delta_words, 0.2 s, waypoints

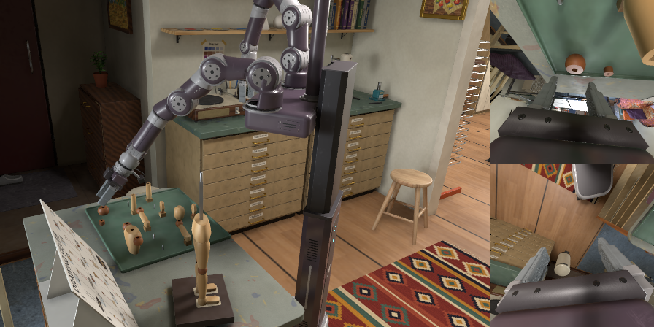R 25 440 1836, 0 100 0, -38 0 -92, 94. L -504 727 1351, -57 79 -23, 37 0 -93, 56. Base. Camera 799, 2 39 92, 100 -4 0

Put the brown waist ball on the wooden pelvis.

R right 0 tipaway 0 L down 9 near 1 B500500500
